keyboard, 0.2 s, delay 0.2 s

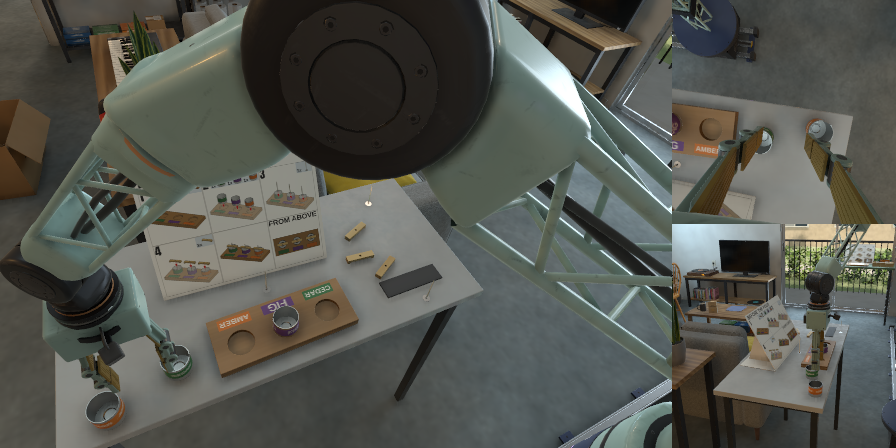R -300 755 304, 2 100 0, -90 2 -43, 82. Base. Camera 872, 6 73 68, 100 -8 0

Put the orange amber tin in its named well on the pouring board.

> a26 f10 s15
